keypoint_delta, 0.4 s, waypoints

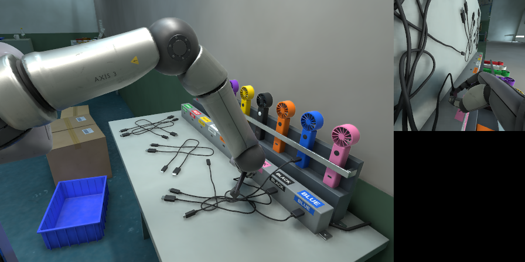R 160 429 604, 55 77 33, -51 -1 86, 4, tips 14 29 104, 13 54 105, 6 38 53, -8 36 47. Base. Camera 1269, 0 43 90, 100 -1 0

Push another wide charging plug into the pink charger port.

R503500502499500504503500496t501526488i505473488m500500500r500500500 B500500500
